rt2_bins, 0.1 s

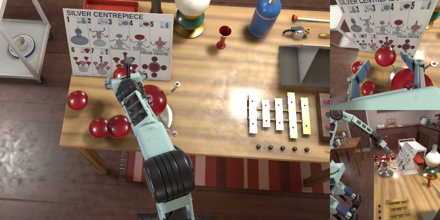R 616 231 225, 58 20 -79, 34 -94 2, 104. Base. Camera 69 57 1381, 35 2 -94, 7 -100 1

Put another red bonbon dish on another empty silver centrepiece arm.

0 128 132 131 127 130 124 62 128 128 128
